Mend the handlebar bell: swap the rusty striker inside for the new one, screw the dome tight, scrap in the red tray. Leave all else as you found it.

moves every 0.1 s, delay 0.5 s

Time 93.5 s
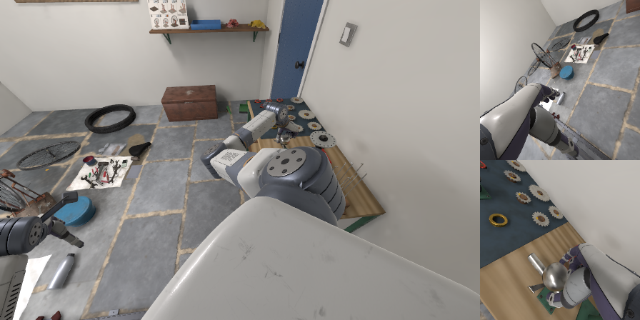C549 R561639411499600500586501551041t514508624i515586626m506543572r490540563l478540556e484600340 L370628290500600500588500452096t515512623i521394624m504394625r487393622l472396602e406605199 E439549

R499501500499527501500t500513499i501486499m500500497r500500497l500500497
R499501500499544500500t501516498i502483498m500500497
R499500500500552500500m500500497r500500497e474475506
R499500500500554499500t502517498i502481497m500500497r500500497l501501498
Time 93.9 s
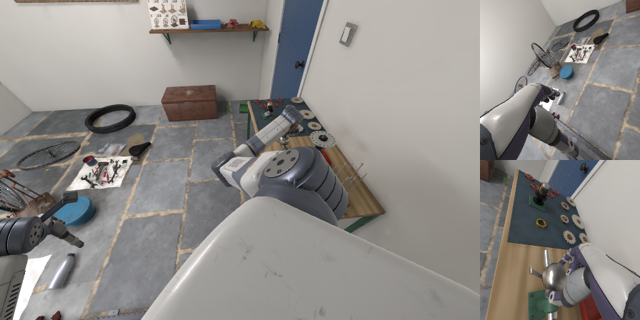C549 R561639411500600500540500591036t515512624i515582626m506543574r490540566l479539559e492609337 L370628290500600500588500452096t515512623i521394624m504394625r487393622l472396602e406605199 E439549

R499500501500555499500t502515498i501482497m500500497l501501498
R499500501499555500500i501483497m500500497r500500497l501501498
R500500501499557500500t502513498i500485498m500500497r500500497l500500498
R500500500499559500500t502511499i500487499m500500497l500500498
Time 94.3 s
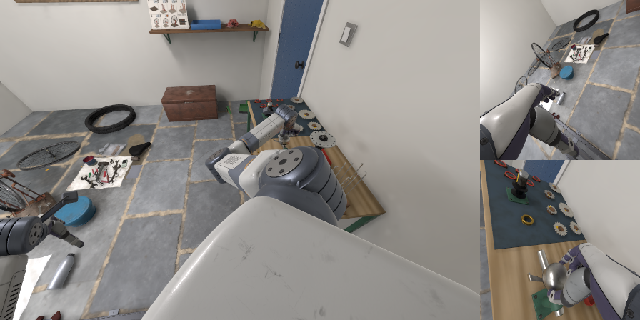C549 R561639411499600500572501569033t515514624i515581626m506543572r490540563l479540557e487605338 L370628290500600500588500452096t515512623i521394624m504394625r487393622l472396602e406606199 E439549

R500500500499556499500t502510499i501488499m500500497r500501497l500500498
R500500500499550499500t502509499i501490499m500500497l500501498
R501499500499530500500t501508499m500501498
Rr499501499
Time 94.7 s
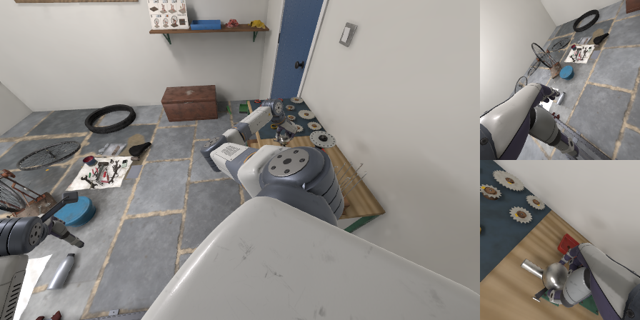C549 R560639411499600500600501502033t515514624i515581625m506543568r490540560l479541554e484596343 L370629290500600500588500452096t515512623i521394624m504394625r487393622l472396602e406606199 E439549

Rm500501499l500501499
R500500500500500500500m500501499r499501499
R500500500
Rt502510499r500501500
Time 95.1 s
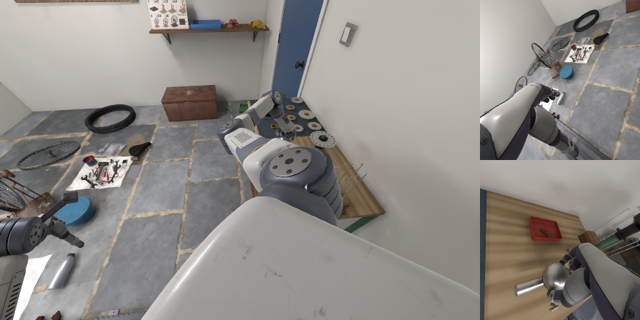C549 R560639411500600500576500435033t515513624i515581625m506543564r491541557l479541552e496587355 L370629290500600500588500452096t515512623i521394624m504394625r487393622l472396602e406606199 E439549

Rt501505500i500495500
R500500500500498500500t500499500i500501500r500499500
R500500500500486500500t500498500i500503500r500499500
R500500500500468500500t500496500i500504500
R499500500500453500500
